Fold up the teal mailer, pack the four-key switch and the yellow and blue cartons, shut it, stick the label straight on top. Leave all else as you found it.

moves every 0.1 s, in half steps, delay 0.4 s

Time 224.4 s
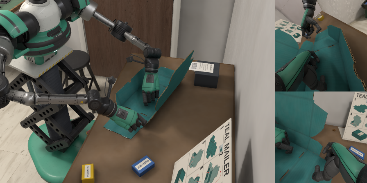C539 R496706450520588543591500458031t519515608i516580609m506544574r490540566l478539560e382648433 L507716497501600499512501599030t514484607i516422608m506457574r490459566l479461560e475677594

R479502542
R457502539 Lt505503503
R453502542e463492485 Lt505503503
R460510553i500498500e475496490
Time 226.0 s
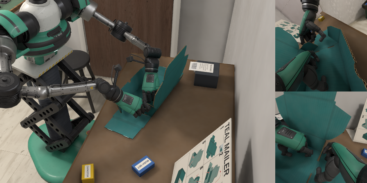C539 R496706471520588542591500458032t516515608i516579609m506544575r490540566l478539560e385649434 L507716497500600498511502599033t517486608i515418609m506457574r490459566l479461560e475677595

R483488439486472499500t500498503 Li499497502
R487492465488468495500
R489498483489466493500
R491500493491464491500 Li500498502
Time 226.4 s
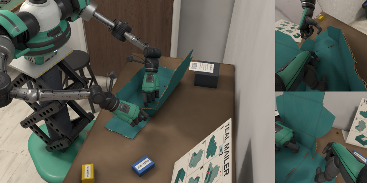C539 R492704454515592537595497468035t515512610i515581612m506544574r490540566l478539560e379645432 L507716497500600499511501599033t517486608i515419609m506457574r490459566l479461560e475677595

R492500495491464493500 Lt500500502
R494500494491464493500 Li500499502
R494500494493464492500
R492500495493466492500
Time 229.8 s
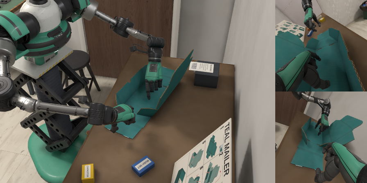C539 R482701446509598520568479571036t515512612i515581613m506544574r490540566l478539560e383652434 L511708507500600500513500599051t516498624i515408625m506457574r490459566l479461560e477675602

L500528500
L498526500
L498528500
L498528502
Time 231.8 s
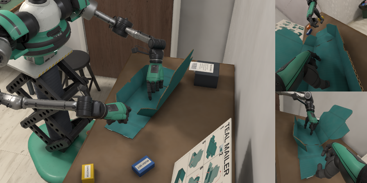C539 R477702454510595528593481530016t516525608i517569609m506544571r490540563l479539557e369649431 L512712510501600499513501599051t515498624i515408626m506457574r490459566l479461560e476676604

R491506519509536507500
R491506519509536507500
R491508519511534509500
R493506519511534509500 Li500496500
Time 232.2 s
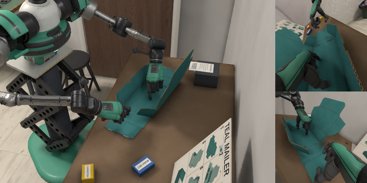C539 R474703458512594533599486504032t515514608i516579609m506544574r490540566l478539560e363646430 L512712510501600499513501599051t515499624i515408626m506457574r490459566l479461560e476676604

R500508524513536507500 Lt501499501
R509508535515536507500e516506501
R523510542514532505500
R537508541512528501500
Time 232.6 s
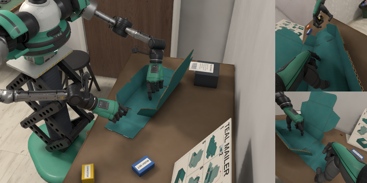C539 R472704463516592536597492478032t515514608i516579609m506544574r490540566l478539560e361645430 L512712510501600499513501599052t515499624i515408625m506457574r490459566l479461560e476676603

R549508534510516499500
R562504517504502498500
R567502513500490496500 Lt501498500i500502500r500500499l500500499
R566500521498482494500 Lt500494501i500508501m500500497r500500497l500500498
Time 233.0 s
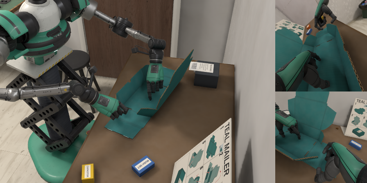C539 R476706472522589541589498455032t515514608i516579609m506544574r490540566l478539560e366648431 L512712510501600499513500599052t515499625i515408625m506457574r490459566l479461560e476676603

R559500536498482494500 Lt500490501i500511501l501500497
R548498548498484494500t501501500e551502514 Lt500491501i500508501m500500497r500500497
R532498556500488494500 L500530504t501490500i501509500m500500497r500500497l501499497
R514500557500492496500 Lt501486500i501512500m500500497r500500497
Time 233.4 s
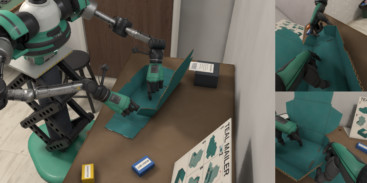C539 R488706476522587543592496460033t515514608i516579609m506544574r490540566l478539560e378651433 L512712509501600499513501599052t515499625i515408625m506457574r490459565l479461559e476676603

R502504530 Lt501485500i501513500m500500497r500500497l500500498
R500502480500502500500 Lt501487501i501510501m500500497r500500497l500500498
R494504444500508502500 Lt501490501i501507501m500500497l500500498
R479504437502512506500 Lt501493501i501505501m500500497r500499498l500499498
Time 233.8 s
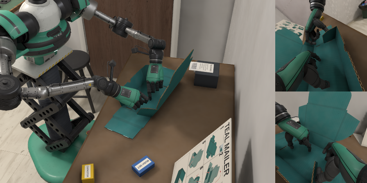C539 R495705488521587544595492469032t515515608i516579609m506544574r490540566l478539560e387653435 L512712509501600499513501599052t515500624i515409625m506456570r490460561l479460556e476676603

R469504438503516508500 Lt500494500i500503500m500499499
R467504432501520508500e455484485 Lt500495500i500502500m500500501r499499501l500500501
R476504446500516506500 Lt500496500i500501500m500500503r499500502l500500502
R490502473 Lt501497501m500500503r500500503l500501503
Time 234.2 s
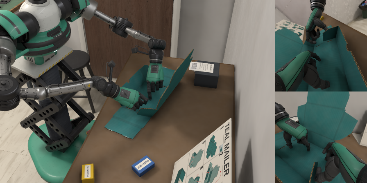C539 R492706480522587544593494465032t516515608i516579609m506544574r490540566l478539560e382652434 L512712509501600499513501599052t515499624i515410625m506456566r491459559l479460553e476676603

Li501500501m500500503r500500503
Lm500500503r500500503l501501502
R504504500 Lt500498500m500500503l501500502
Lt500498500r500501502
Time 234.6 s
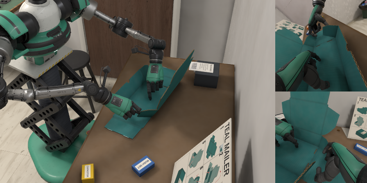C539 R487706470524588542589497455032t516515608i516579609m506544574r490540566l478539560e375649432 L512712509501600499513501599052t514500624i515409625m506456568r490459560l478460555e476677603

Lt500494500i500503500r500500501
R506504498 Lm500500499r500500499l500500499
Lt500495501i500502500m500500498
Lt500496500i500501500
hold
Lt500497500m500500501
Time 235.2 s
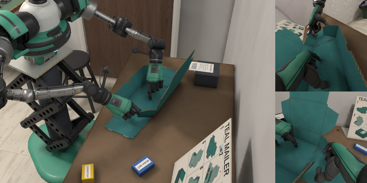C539 R487706470523588542589498455032t516515608i516579609m506544574r490540566l478539560e376650432 L512712509501600499513501599052t515500624i515409626m506456572r490459564l479460557e476677604

R506502494500502502500 Li501500501r500500501l500500501
R514504471500506504500 Lt501498501m500500502
R527504454502510504500 Lr500500502
R542502479504510504500 Ll500500501
R550500520504508504500 Li500499500m500500501
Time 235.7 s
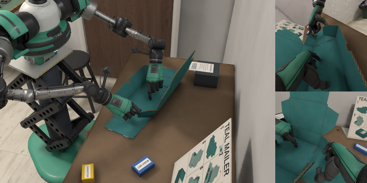C539 R487706470523588542589498455032t516515608i516579609m506544574r490540566l478539560e376650432 L512712509501600499513501599052t514500624i515409625m506456570r490459562l479461556e476677604

R532500552502508504500 Lt500495501i500502500
R511500563502510506500e531504510 Lt500493501i500504500m500500499r500500498l501500499
R511500565504510506500 Lm500500497r500500497l501499498
R527500562504508506500
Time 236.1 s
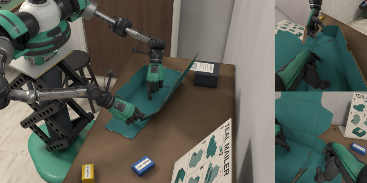C539 R493706465523587543586501450032t516515608i516579609m506544574r490540566l478539560e382650433 L512712509501600498513501599052t515500624i515410626m506456572r490459564l478461558e476677604

R540504551502506504500t498496501 Lt501494500i501503500m500500497r500499497l500500498
R544502531t499497501 Lt501495500i501502500r500499499l500500499
R510502503 Lt501496500i501501500
R470502476500498500500 Lm500500501r500500501l500500501
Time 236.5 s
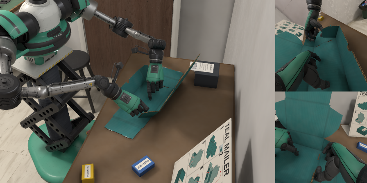C539 R497706478523587544583506444029t517517608i516579609m506544574r490540566l478539560e390652436 L512712509501600499513501599052t514500624i514410626m506456570r490459562l479460556e476677603

R460504453498496498500e448488476 Lt500497501i500501501m500500502r500501502
R469504440496492496500e450484478 Li500500501m500500503l500501502
R481500431494486496500t500501499 Lr500501502
R486498425490482497500 Lt500498500m500500502
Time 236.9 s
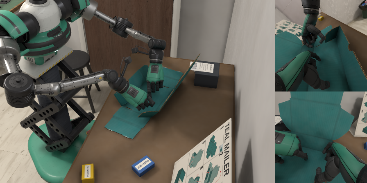C539 R501706482523587543582507443033t515514609i516579609m506544574r490540566l478539560e392653437 L512712509501600499513501599052t515500624i515409625m506456568r490458561l479460555e476677603

R486492419484476497500 Lt500496500i500502500
R482490421480472500500t500498504i500502504 Lt500492500i500505500m500500499r500499499l501499499
R484492443482468499500t500498503i500503504 Lt500493501m500500497r500499498l501499498
R487496467486466497500t500498503i500502503 Lt501494501i501503500
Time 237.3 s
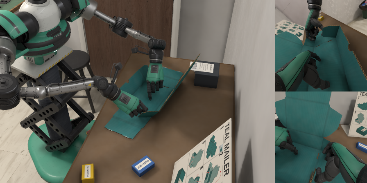C539 R494706470522588542586502449033t515514608i516579609m506544574r490540566l478539560e382649433 L512712509501600499513501599052t515499624i515409626m506456571r490460563l478461557e476676603

R491498485490464495500 Lt501495501i501502501r500500498
R493498492490464495500 Lt501496500i501501500r499500500
R494500494490462495500 Lm500500501l500500501
R494500496490462495500 Lt500497500i501500500m500500502r500500502
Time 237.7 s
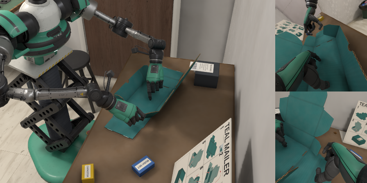C539 R489703456516593533595495469035t515513611i515582612m506544574r490540566l478539560e377646431 L512712509501600499513501599052t514500624i514410625m506456570r490459562l479460556e476677603

R494500496490464495500 Li500500501l500501502
R494500496492464497500 Lt500498501m500500502
R494500496492462497500 Lr500500501
R494500496490462495500e506502502
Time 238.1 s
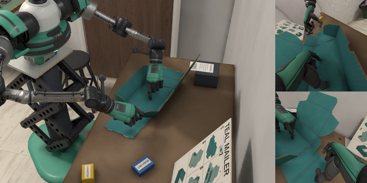C539 R487703454512595529599489496036t515512612i515582613m506544574r490540566l478539560e375647431 L512712509501600499513501599052t515500624i515409625m506456569r490459562l479460556e476676603

R492500495490462495500 Lm500500501r500500501l500500501
R494500494490464495500 Lt501493501i501503500m500501500l501500500
R494500496492464495500 Lt501491501i501506500m500500497r500500498l500499498
R492500497492462495500 Lt501490500i501507500r500500497l501499497
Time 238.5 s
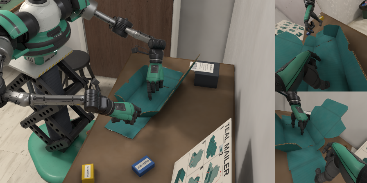C539 R485702453508597525596486523036t515512612i515582613m506544574r490540566l478539560e376648432 L512712509501600499513501599052t515500624i515410626m506456571r490459563l479461557e476677604

R492500497490462497500 Lt501491500i501506500m500500497
R494500496492466497500 Lt500493500i500504500m500500497r500500497l500499498
R498502498496480498500 Lt500494501i500503501r500499498
R502502498498492500500 Lt500496501i500502501m500499500r500499499
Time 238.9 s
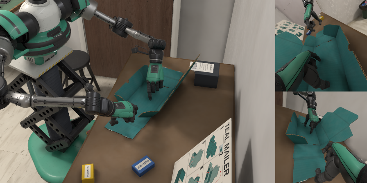C539 R482702452507598519586485549036t515512612i515582613m506544574r490540566l478539560e378650432 L512712509501600499513501599052t515500624i515410626m506457570r490459563l479460557e476677603

Li500501501m500500502r500500501l500501501
R504502498 Lt501497500m500500503r500501502l501501502
R504504498502504500500t500503496i500497496 Li501500500m500500503r500501503
R512506497504516502500t501508495i501491495 Ll500500502
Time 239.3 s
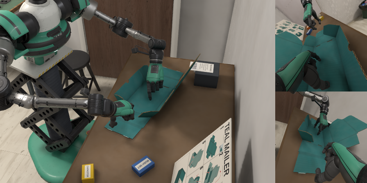C539 R481701452506599515574486566036t515512612i515582613m506544574r490540566l478539560e381650433 L512712509501600499513501599052t515500624i515409625m506456567r490459560l478459554e476677604

R520508494508530505500t502512496i502488496
R522508494511536507500t500504499i500496499m500500499r500500499l501500499e498494498 Lm500500501r500500501
R522510496511536507500t500500499i500498499m500499500r499500500l501500500e496492498 Lt500498501
R522508496512536505500t500501499i500498499m500499500e496494498 Lm500500501r500500501l501501501
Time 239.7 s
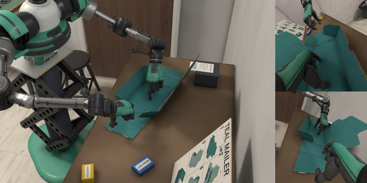C539 R481701452506599515575485565033t515514610i515580611m506544574r490540566l478539560e380651433 L512712509501600498513501599052t515500624i515409626m506456570r491459562l479460556e476677604

R522508494512536505500m500500501 Lm500500501
R522508494510536505500t501503500 Li500499500
R522510496511536507500t501504499i501496499m500501500r501500500l500500499 Lm500500501r500500501
R522510496511536507500t501510497i502491497m500500497r501500497l500500497
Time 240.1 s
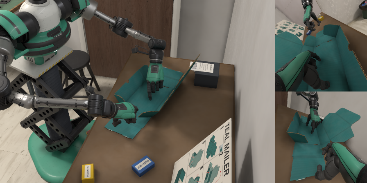C539 R485703452506597522589485542023t516520607i517573608m506543574r490540566l479539560e380650433 L512712509501600499513501599052t515500624i515409625m506456571r491460563l478460557e476676603

R522510496510536505500t500499500i500499500m500500499r501500500l500499500 Ll500500501
R522508496510536505500t500498501i499503502m500500501r500500501l500500501
R522508496511536507500
R522508496511536507500m500500501
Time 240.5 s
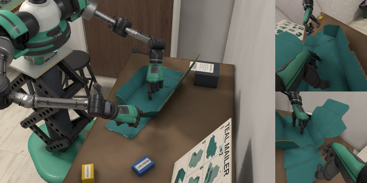C539 R489704451508596529598487516017t517524606i517568607m506544574r490540566l479539559e380649433 L512712509501600499513501599052t515500624i515409625m506456572r491460564l479461558e476676603

R522508496510538505500i500501500
R524510504512538505500e518488503
R531508518512536505500
R543506539514534503500
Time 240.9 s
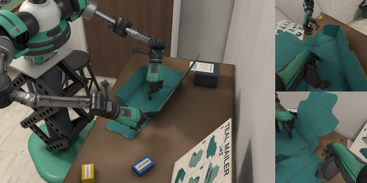C539 R493705451512593534599491489017t517524606i517569608m506544575r490540566l478539560e382647433 L512712509501600499513501599052t515500624i515409625m506456573r491460565l479461559e476676603

R549506558514532501500
R521504561508522501500
R488502553
R478502550
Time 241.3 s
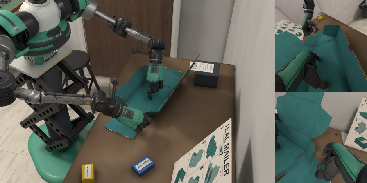C539 R499706453519590538593497462017t517524606i517570608m506544574r490540566l478539560e387646434 L512712509501600499513501599052t515500624i515409625m506456573r491460565l479461559e476676603

R486502555502500500500e500502500
R504504558e517502507
R520504553
R535504539
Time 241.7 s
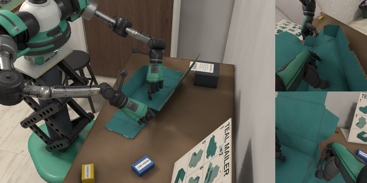C539 R501707466523589540587500451017t517524606i517570608m506544574r490540566l478539560e389647435 L512712509501600499513501599052t515499624i515409625m506456573r491460565l479461559e476676603

R538502521
R508502499
R474502480
R469502458
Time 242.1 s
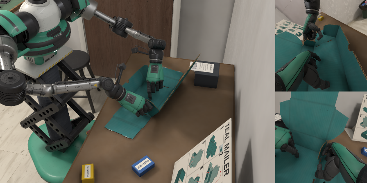C539 R502707477523588541587500451017t517524606i517570608m506544574r490540566l478539560e394649437 L512712509501600499513501599052t515500624i515409625m506456573r491460565l479461559e476676603

R480502443
R481498431494494502500e469480484
R476490424490488503500t500497500i500503500e465472483
R470486426486480501500t498492501i499508500e459470483
